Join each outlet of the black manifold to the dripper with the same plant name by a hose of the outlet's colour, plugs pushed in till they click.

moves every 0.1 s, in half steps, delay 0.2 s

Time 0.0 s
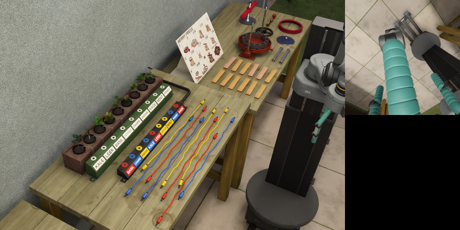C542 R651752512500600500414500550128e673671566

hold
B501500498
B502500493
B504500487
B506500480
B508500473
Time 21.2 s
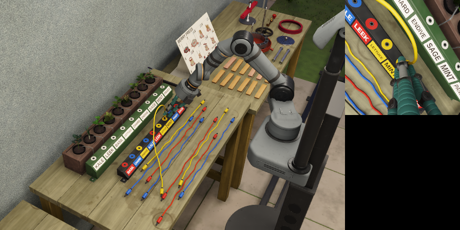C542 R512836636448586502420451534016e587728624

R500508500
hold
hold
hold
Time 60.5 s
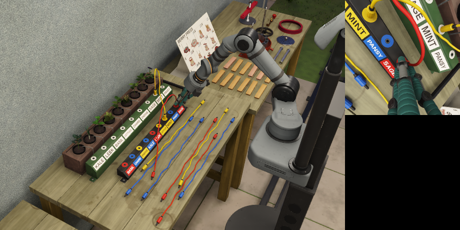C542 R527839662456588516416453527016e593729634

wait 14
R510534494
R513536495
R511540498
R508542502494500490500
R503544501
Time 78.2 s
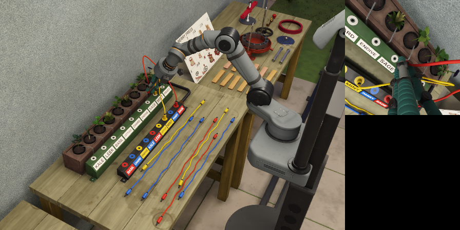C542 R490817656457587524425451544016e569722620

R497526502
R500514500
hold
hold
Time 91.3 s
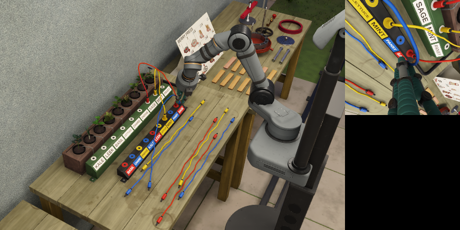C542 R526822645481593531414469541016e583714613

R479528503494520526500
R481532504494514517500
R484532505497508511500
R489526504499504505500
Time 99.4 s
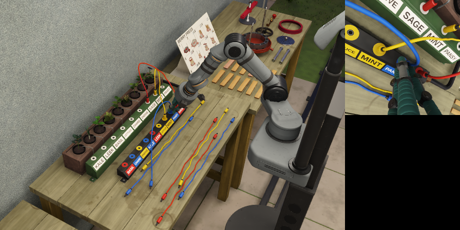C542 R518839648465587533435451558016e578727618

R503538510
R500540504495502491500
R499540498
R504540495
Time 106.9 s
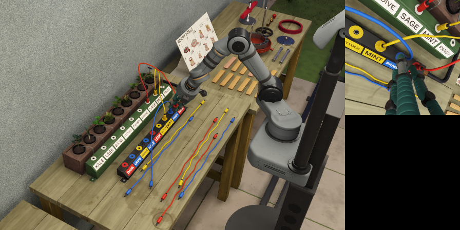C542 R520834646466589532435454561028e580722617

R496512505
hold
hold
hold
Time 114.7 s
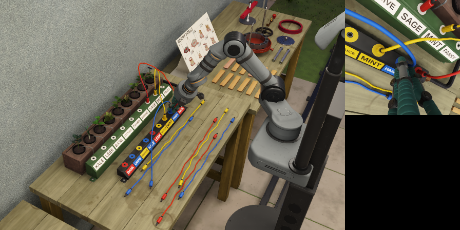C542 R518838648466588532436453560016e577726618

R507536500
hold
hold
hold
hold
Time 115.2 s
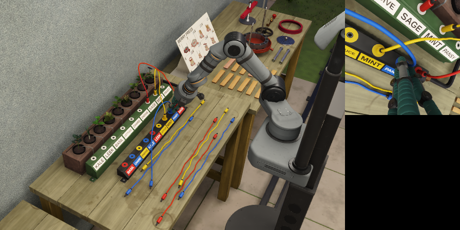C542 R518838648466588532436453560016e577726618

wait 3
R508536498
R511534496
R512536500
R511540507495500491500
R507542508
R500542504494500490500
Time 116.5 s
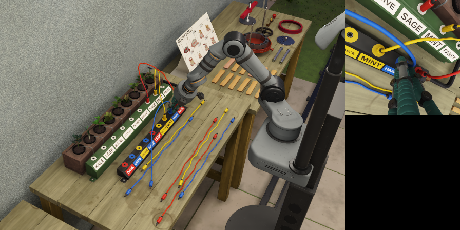C542 R518838648466589532436453561016e577726618

R509546499
R507546500
hold
hold
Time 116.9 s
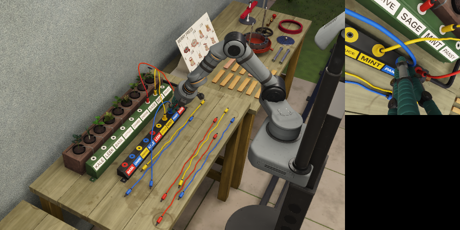C542 R518838648466588532436453560016e577726618

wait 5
R510542497
R511536496495500491500
R513538502
R513542506
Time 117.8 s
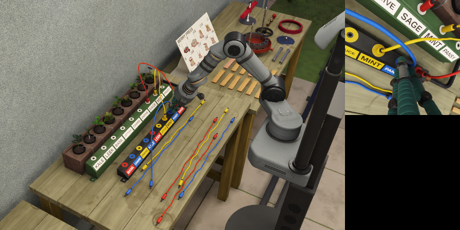C542 R518838648466588532436453560016e578726618

R507544508
R501544506494500490500
R500544500
R501544495
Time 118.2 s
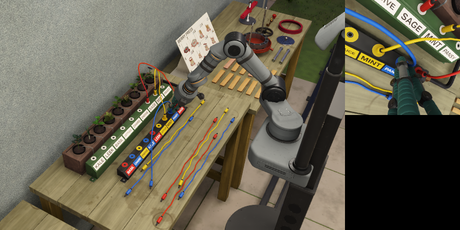C542 R518838648466588532435453560016e577726619

R506546494
R511548498
hold
R507548500
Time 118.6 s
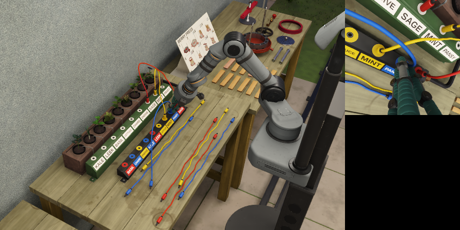C542 R518838648466588532436453560016e577726618

R507548500
hold
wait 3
R504528500496500493500
R502508499499500498500
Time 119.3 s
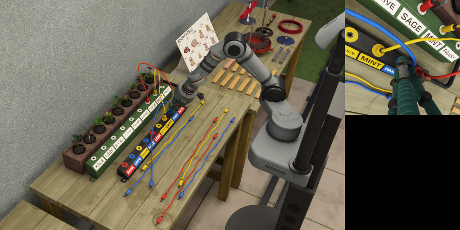C542 R518838648466588532436453560016e577726618

R500504500
R500500500499500498512
hold
R502498499
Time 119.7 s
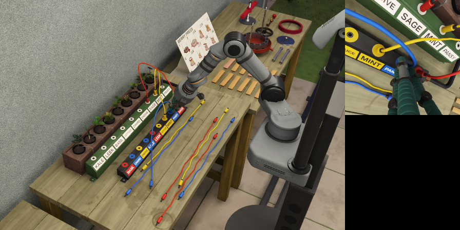C542 R518838648466588532435453560016e578725618

R503492498
R504488495
R508480493
R512472489
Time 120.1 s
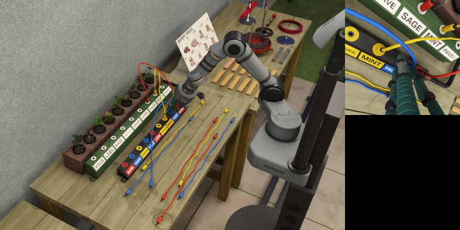C542 R519836647466589532435453560028e579724617

R514468488
R514472488
R508480491500500500500
R504486495
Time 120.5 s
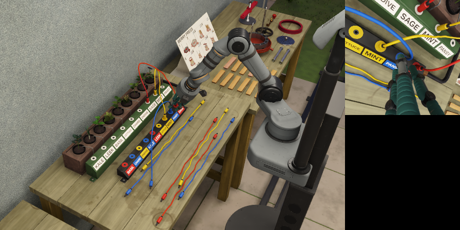C542 R521830645466588532435453560028e583718615

R503494498
hold
hold
hold
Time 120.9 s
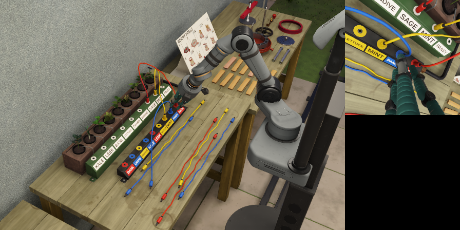C542 R522827644466588532435453560028e584717614

R500498500
R500496500
R502494499
R504488495
R508474491
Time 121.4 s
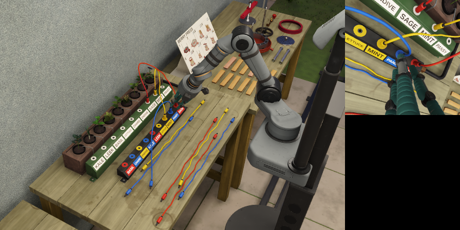C542 R522827644466588532435453560028e585716614

R513462483
R516458468495504499500
R517458453490506494500
R511466438483508491500
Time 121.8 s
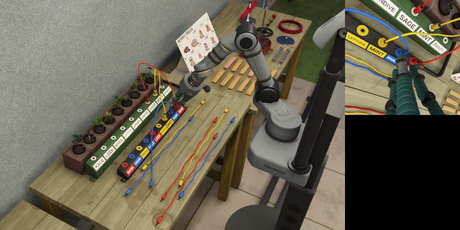C542 R525820641466589532436454561028e591711611

R503480425475512489500
R491498417467516487500
R479512413459520485500
R469522414452522481500
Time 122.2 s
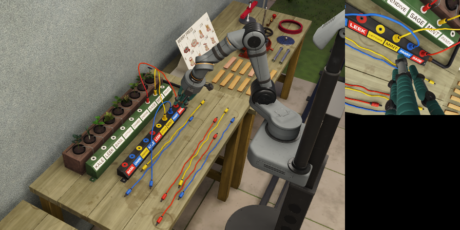C542 R526814626474594520438467572028e592709607

R461526416451522480497
R458528420450522481500
R458528423451524482500
R459528425451524482500
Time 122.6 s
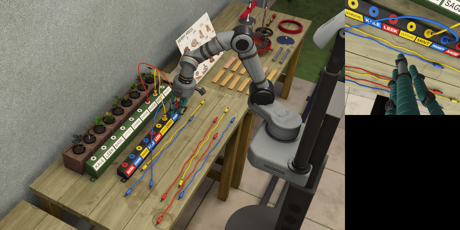C542 R519818608488599490450503586028e576716609

R459528425449524483500
R459530425451526482497
R460532426451524482500
R463534424454522485500
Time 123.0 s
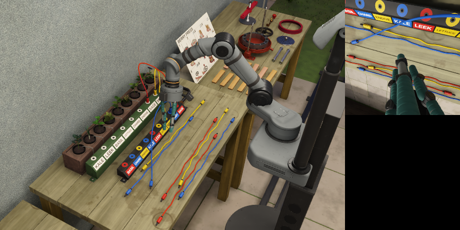C542 R510824591497590456469541586025e560728614

R465536428460522486500
R469540426464520486500
R471542426468518489500
R475542429472514491500
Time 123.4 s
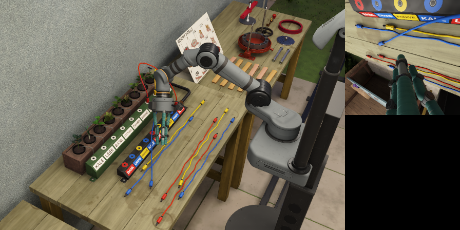C542 R502831575498571430488570571025e547744615

R478542434477512492500
R481538444482512492500
R486530455485510495500
R491522468489506497500
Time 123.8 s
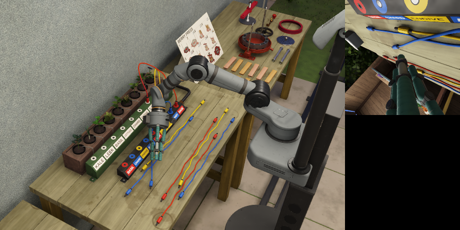C542 R497840559495556417500583556025e540757612

R495514480492504498500
R497508490
hold
hold
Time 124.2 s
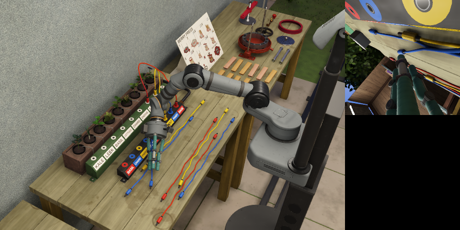C542 R495844553493550413504587549025e537762610

hold
R499504494
R497506483
R496510470
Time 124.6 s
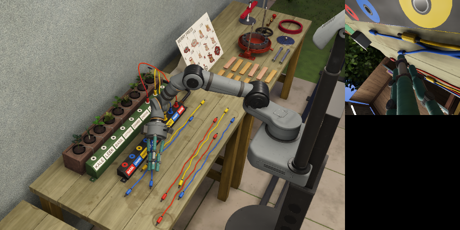C542 R495844553493550414504587550025e537762610

R494516462498498501500
R494518462
R494518469
R497518479
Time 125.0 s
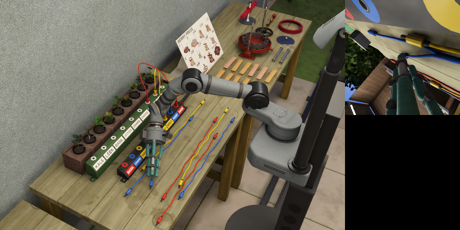C542 R493847545494549413504587549025e535765605

R499518487
R499514494
R498508497500500500481
R498510497500500500500
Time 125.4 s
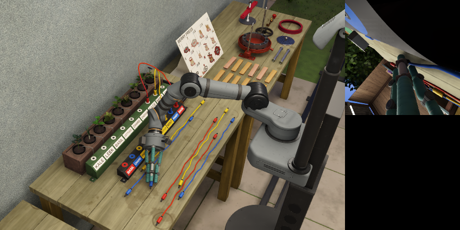C542 R493850542493549413504587549025e534768603

hold
R500512496
hold
R501508495
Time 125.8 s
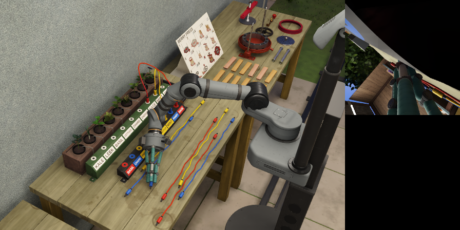C542 R493851542493548413504588548017e534769603

hold
hold
hold
hold
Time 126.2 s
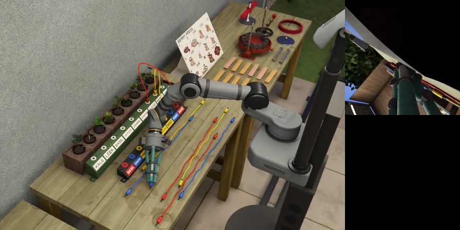C542 R493851542493548413504588548016e534769603

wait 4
R500500496
R500490496
R500472504504498502500
R502456520507496505500
R502442536512494505500
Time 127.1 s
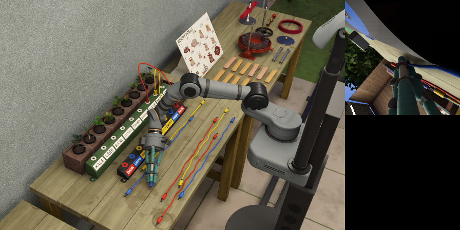C542 R493848542493549413503587549016e534766602

R501432550515490505500
R503424565519486510500
R504420579520486511500
R504420588523484512500
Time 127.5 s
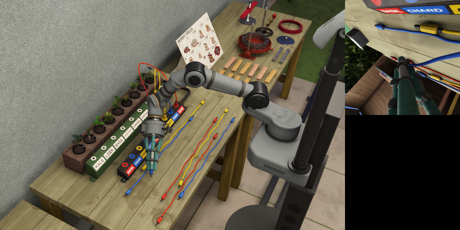C542 R493834552495559419494580559016e540751606

R505420592526484513500
R505422592526484513500
R506424591526484513500
R507434595526482513500
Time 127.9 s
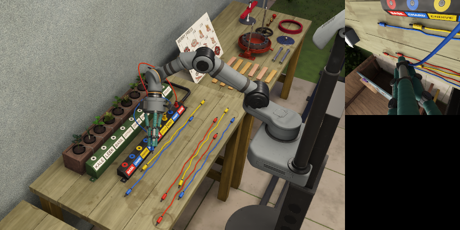C542 R494816572497573431479567572016e549737611

R509444599526482513500
R508458602529482513500
R510468605530482515500
R512480609531482517500
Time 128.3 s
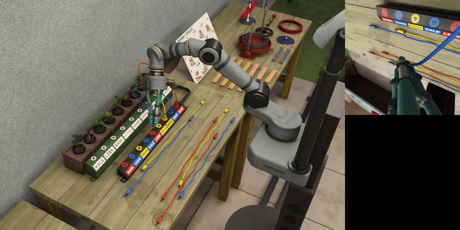C542 R496803593496585447463548580016e555731615

R514490612532482516500
R514494612532482516500
R515494609532480516500
R516494608532480516500
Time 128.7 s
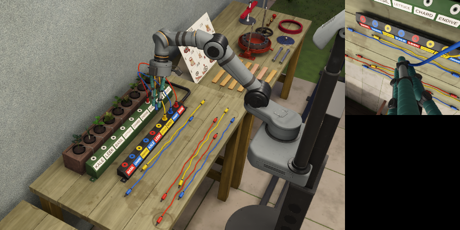C542 R499800617491594467448523582016e561728620

R516496608531482517500
R516496608531482517500
R517496610532482516500
R518498607532482516500
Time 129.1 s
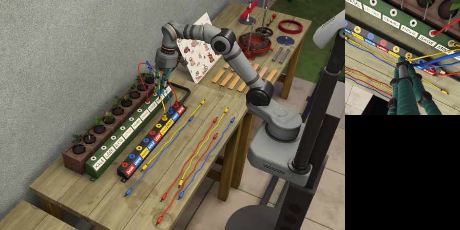C542 R503799642482598488435497576016e569724624

R518498607531482517500e551490528
R519498609531482517500
R520502606531484517500
R516510595528486516500
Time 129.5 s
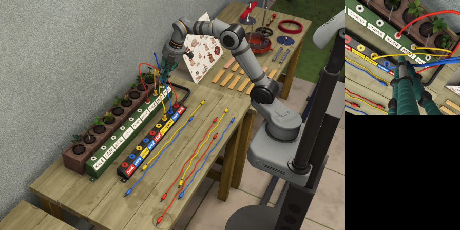C542 R508799666470595508427472562016e580721630

R510520582524486514500
R506536566518490511500
R501552550511494507500
R495564531507496505500
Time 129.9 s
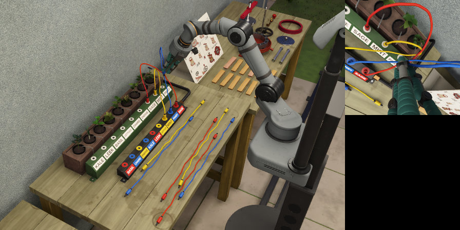C542 R510803684459589521425454547016e587722636

R493570516504498502500
R492564507
R492554502
R494538501
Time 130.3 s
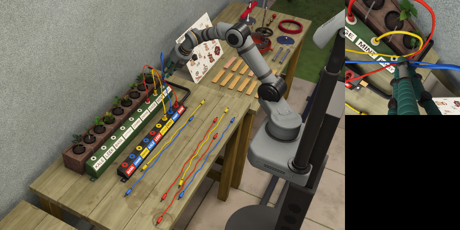C542 R509817689457587524425451544016e584728641

R497524499
R500512500
R500504500
hold
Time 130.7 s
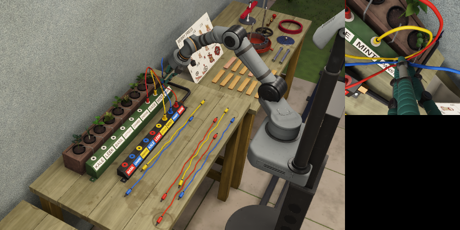C542 R508823690457587524425451544016e582731642

hold
hold
hold
hold
hold
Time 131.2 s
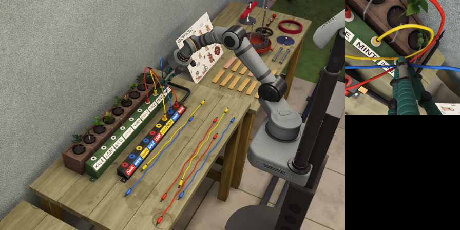C542 R508823690457587524425451544016e582731642

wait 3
R500508500
R501516502
R501516502
R501512502
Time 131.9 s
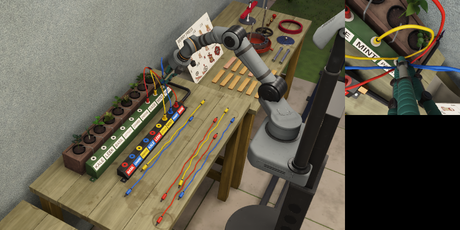C542 R508824690457587523425451544016e582732642

R502516499
R501520497
R501524497499500498500
R501532497497500495500
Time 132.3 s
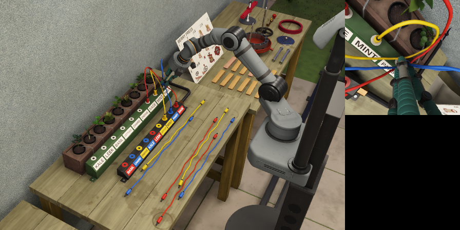C542 R509827690457587524425451544016e581733643

R502542496495500491500
R504548495495500491500
R504550495
hold
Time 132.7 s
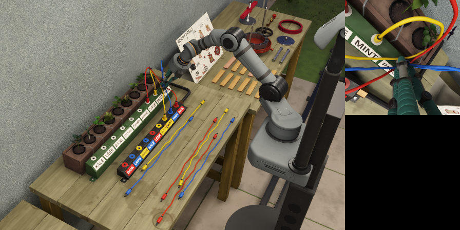C542 R509829690457587524425451544016e580734644

R504540495492500491500
hold
hold
hold
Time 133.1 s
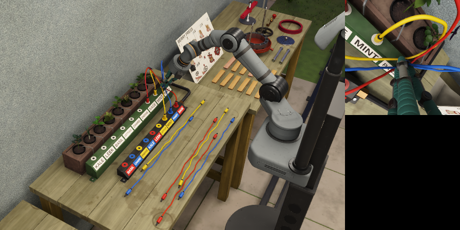C542 R509830690457587524425451544016e580735644

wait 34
R502522499495500496500
R500506500499500498500
R500500500500500500500
R500498500500500500511
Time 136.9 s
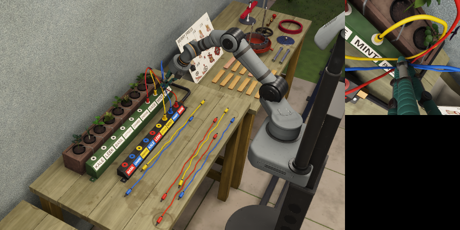C542 R509830690457587524425451544016e580734643

R500496500
hold
hold
hold
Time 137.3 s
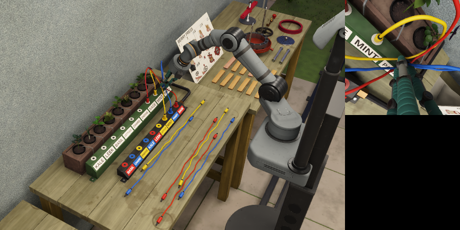C542 R509829690457587524425450544027e581734643

R502496499
R505490497
R512476493
R517462490
